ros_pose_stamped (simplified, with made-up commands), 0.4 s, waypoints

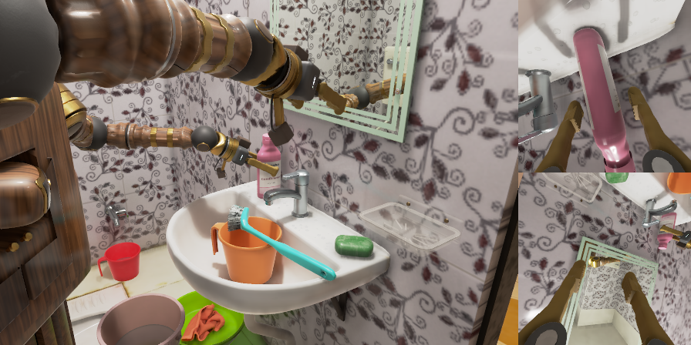R 514 254 1068, 44 79 -42, -87 49 0, 60. L 386 673 796, 80 38 -47, -43 91 1, 73. Camera 505 -369 1182, -13 92 -36, 99 14 0
right_pose: {position: {x: 0.5139, y: 0.2539, z: 1.0683}, orientation: {x: -0.427, y: 0.727, z: 0.272, w: 0.464}}
right_gripper: {position: 0.0597}
left_pose: {position: {x: 0.3856, y: 0.6730, z: 0.7960}, orientation: {x: -0.184, y: 0.838, z: 0.116, w: 0.500}}
left_gripper: {position: 0.0731}

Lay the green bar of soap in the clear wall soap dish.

right_pose: {position: {x: 0.5140, y: 0.2540, z: 1.0688}, orientation: {x: -0.427, y: 0.727, z: 0.272, w: 0.464}}
left_pose: {position: {x: 0.3408, y: 0.6435, z: 0.8226}, orientation: {x: -0.179, y: 0.841, z: 0.110, w: 0.498}}
